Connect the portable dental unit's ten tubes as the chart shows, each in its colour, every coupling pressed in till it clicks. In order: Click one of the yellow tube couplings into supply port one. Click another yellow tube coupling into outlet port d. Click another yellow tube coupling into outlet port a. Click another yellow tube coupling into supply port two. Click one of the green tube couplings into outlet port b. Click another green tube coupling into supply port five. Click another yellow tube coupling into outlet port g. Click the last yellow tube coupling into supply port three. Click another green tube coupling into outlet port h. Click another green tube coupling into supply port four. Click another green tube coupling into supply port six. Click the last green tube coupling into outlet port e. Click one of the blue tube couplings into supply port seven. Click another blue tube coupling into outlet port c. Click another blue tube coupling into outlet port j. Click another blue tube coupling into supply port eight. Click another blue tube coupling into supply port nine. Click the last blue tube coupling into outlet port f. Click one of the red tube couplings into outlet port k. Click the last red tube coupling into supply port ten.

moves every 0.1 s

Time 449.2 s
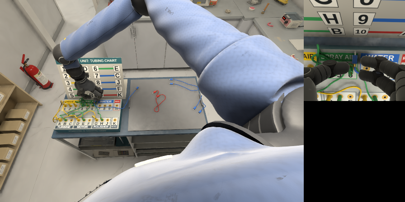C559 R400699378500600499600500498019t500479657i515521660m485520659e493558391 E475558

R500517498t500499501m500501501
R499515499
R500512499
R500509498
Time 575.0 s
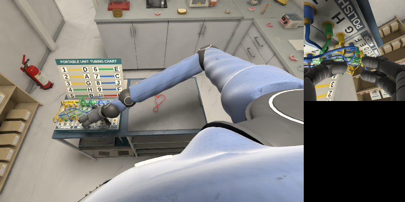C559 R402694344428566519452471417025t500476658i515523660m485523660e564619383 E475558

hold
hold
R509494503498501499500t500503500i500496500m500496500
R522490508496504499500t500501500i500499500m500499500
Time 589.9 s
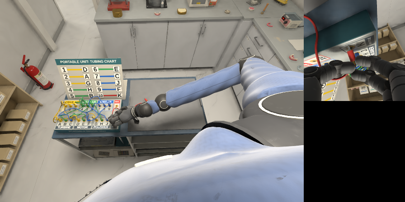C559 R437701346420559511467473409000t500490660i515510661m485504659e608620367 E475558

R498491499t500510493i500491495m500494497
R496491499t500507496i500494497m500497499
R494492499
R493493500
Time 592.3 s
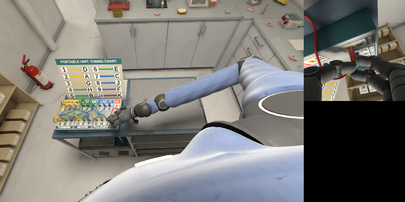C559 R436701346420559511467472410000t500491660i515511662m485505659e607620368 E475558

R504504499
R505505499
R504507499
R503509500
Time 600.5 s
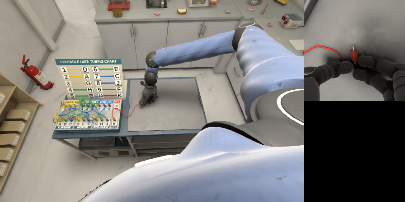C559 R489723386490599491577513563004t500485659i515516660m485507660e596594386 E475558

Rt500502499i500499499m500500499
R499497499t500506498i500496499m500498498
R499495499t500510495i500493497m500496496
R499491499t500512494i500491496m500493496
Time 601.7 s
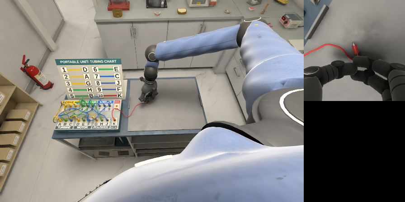C559 R489713386490599492577513563000t500495656i515506657m485503658e598589387 E475558

Rt500500501i500501501m500500499
Rt500497502i500504502m500502501
R499505498m500502501
R499512498t500497501i500502501
R500517499
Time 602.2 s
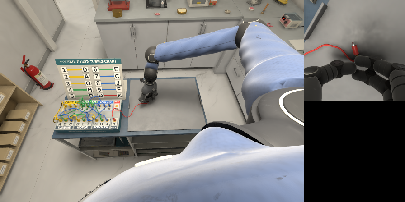C559 R489716386491599491577513563000t500492657i515510659m485506659e597591387 E475558

R500516499t500501499i500499499m500499499
R500512499t500506496i500495497m500495497
R500507499t500510494i500492496m500492495
R500502498
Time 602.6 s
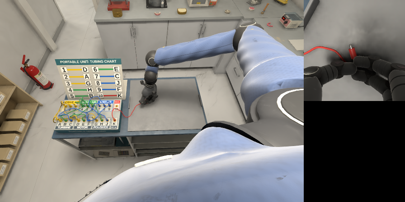C559 R489722386490599491577513563000t500494656i515506656m485505658e596594386 E475558

Rt500504498i500498500m500496498
Rt500499500i500502502m500499500
Rt500496502i500505503m500502501
Rm500502501
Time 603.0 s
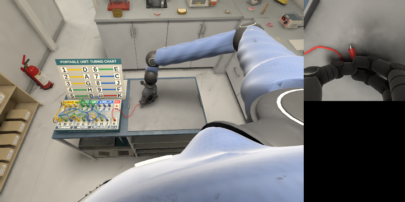C559 R489722386490599491577513563000t500493656i515506657m485505659e597594386 E475558

Rt500494502i500508503m500506501
Rt500486504i500514504m500515502
Rt500480503i500516503m500521501
Rt500483502i500518503
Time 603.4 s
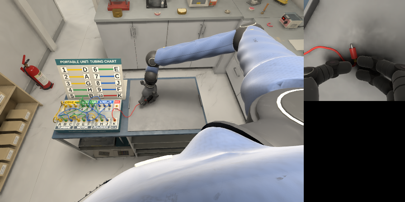C559 R489722386490599491577513563015t500480660i515517659m485517660e597594386 E475558

R499499499t500490500i500511501
Rt500497499
Ri500502500
Rt500500499
hold
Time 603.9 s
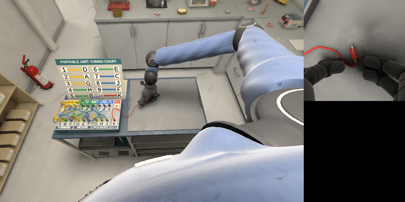C559 R489722386490599491577513563035t500471659i515528660m485528660e596594386 E475558

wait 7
R500497499
R500494499
R499491499
R499490499
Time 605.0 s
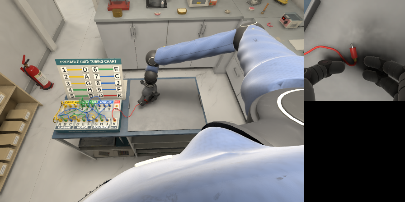C559 R489720386490599492577513563035t500471659i515528660m485528660e597593386 E475558

R499487498
R500484497
R503485493503500497500e498491504
R507489488505500494500
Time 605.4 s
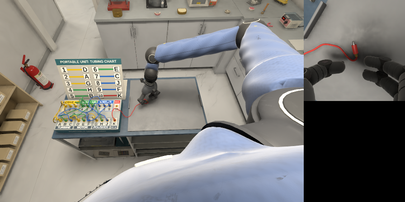C559 R490714385492599493577510563035t500471659i515528660m485528660e597590387 E475558

R507492486505500492500
R507495487505500493500
R504497493503500496500
R502498497501500498500
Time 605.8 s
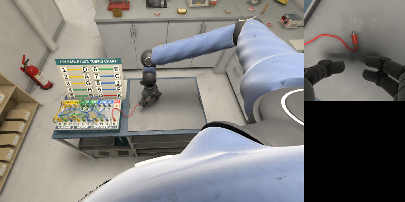C559 R493712381500600500578500563035t500471659i515528660m485528660e594589389 E475558

R500499498
hold
hold
hold
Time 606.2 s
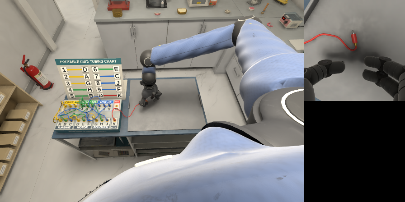C559 R493712380501600500578499563035t500471659i515528660m485528660e593589389 E475558

R497502502499495500500t500505500i500495500m500495500
R495506506499491501500
R493509509498488502500t500505500i500495500m500495500
R492510510497486503500t500503500i500495500m500495500
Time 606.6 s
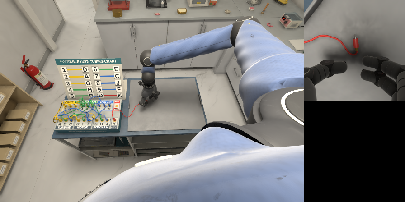C559 R491715383500600498569502572026t500475659i515523660m485523660e592590389 E475558

R492511510498488503500t500502500i500496500m500496500
R494511507498490502500t500502500
R497511503t500499500i500499500m500499500
R499510500t500502498i500498499m500497499
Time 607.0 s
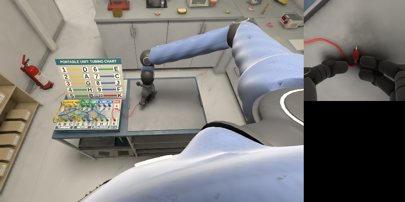C559 R488721387498600494558506581020t500477659i515520660m485520660e590592389 E475558

R500507498t500502500i500499500m500499500
R500503499t500503499i500498499m500498499
Rt500502501i500500501m500501500
R500500499
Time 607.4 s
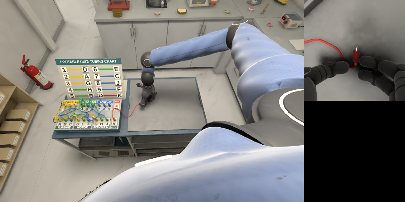C559 R489723387497600494558506581017t500478658i515518659m485518660e590593389 E475558

hold
R500500500
Rt500500501i500496500m500496501
Ri500495500m500495500
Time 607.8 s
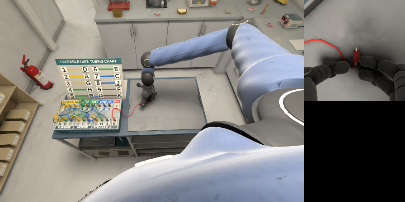C559 R488723387497600494558506581017t500479658i515518660m485519660e590593389 E475558

Ri500495500m500495500
Ri500500499m500494500
Ri500502500m500495500
Ri500502500m500495500
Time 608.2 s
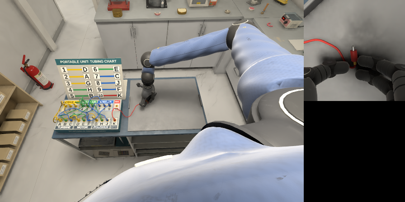C559 R488723387497600494558506581013t500479658i515516660m485512660e590593389 E475558

Rm500495500
Rm500495500
Rm500495500
Rt500501500m500498500
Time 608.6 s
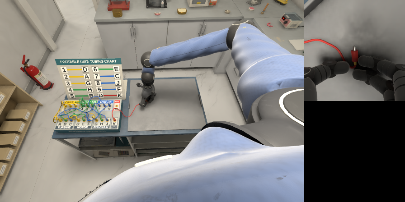C559 R488723387497600494558507581010t500479658i515516660m485506660e590593389 E475558

Rt500504499i500497499m500498499
Rt500501500i500497500m500497500
Ri500495500
Rt500504499i500498499m500498499
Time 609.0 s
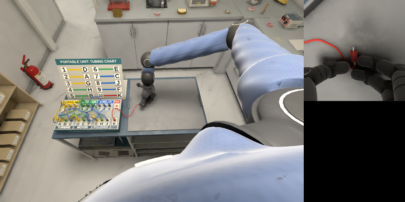C559 R488723387497600494558506581007t500479658i515514660m485503660e590593389 E475558

Rt500509497i500495497m500495497
Rt500514494i500492495m500492494
R500500500t500514494i500492496m500492495
Rt500510496i500493498m500494497
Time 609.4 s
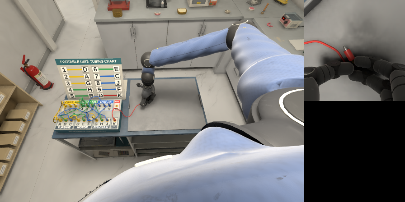C559 R489723387497600494558506581000t500489655i515508656m485499657e590593389 E475558

hold
R499496498t500507497i500495498
R499493498t500507497i500495498
R500491499t500507497
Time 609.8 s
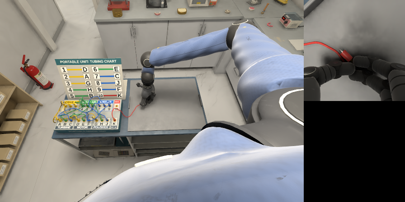C559 R488722386497600494558506581000t500490655i515507658m485499658e590593389 E475558

R500489499t500504499i500497499m500496499
R499484499t500501500i500499500m500499500
R499481499
R500482498
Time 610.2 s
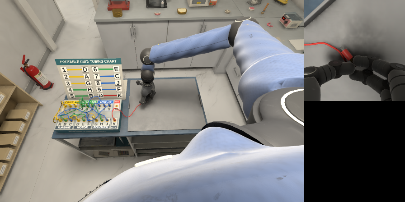C559 R488716387497600495558506581000t500489657i515506659m485500659e591590389 E475558

R500486499t500502499
R499491499
hold
hold
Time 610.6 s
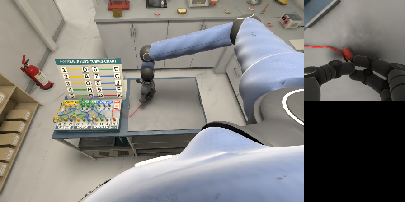C559 R488713387497600495558506581000t500489657i515506658m485500659e591588390 E475558

hold
R500506499
R500513498
R500517498
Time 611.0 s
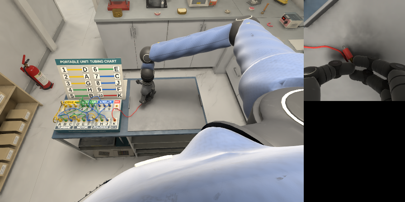C559 R488716386497600494558506581000t500489657i515506658m485500659e591590389 E475558

R500517499
R500513499e499504499
R500507498
R499502499
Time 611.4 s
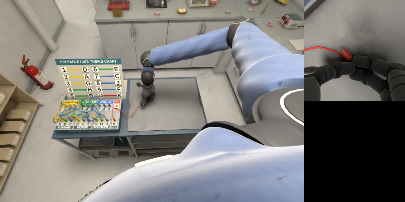C559 R489722386497600494558506581000t500489657i515506658m485501659e590592389 E475558

hold
hold
hold
Rt500497500i500505500m500505500
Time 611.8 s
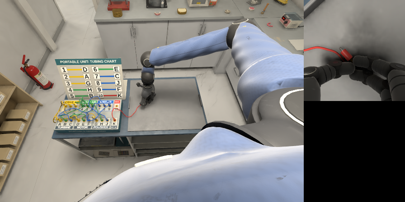C559 R488722387497600494558506581000t500489657i515506658m485501659e590592389 E475558

Rt500488503i500514501m500518501
Rt500482503i500520502m500523501
Rt500484503i500517502m500521501
Rm500514501
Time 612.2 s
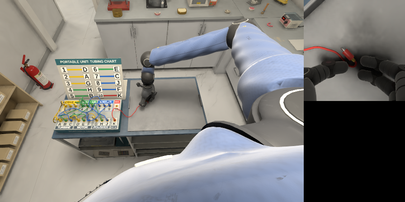C559 R488722387497600494558506581025t500474659i515523660m485521660e590592389 E475558

Rt500497500m500507500
hold
Rt500500499
hold
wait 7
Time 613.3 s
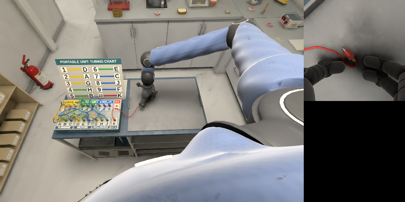C559 R488722387497600494558506581034t500471659i515527661m485527660e590592389 E475558

R500496499
R500494499
R499492499
R499490498
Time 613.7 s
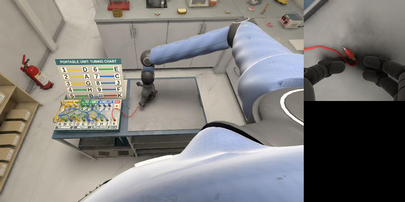C559 R488720387497600495558506581034t500471659i515527661m485527660e590591389 E475558

R500486498
R501484498
R505485494502499499500
R510488490504499498500
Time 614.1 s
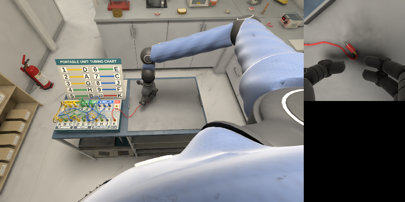C559 R490714385498600497557504582034t500471659i515527661m485527660e592589389 E475558

R511492490504500497500
R510495491503500497500
R505497494
hold
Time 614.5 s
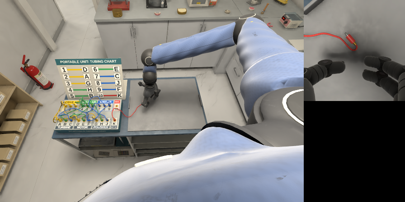C559 R494713383501600500557499582034t500471659i515527661m485527660e593587389 E475558

hold
R500499503500505499500t500505499i500495499m500496500
R500498506500512500500t500503499i500498499m500499500
R499498505500520500500t500506498i500495498m500496499
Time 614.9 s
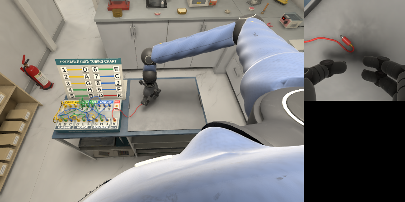C559 R494713385501600500568499574029t500474658i515525660m485525660e594588389 E475558

R500498501501527500500t500499500i500499500m500499500
R500498499501531500500t500503499i500496499m500496499
R499498499501533500500t500500501i500499501m500498501
R499499500501534500500t500503499i500498499m500497499e501504498
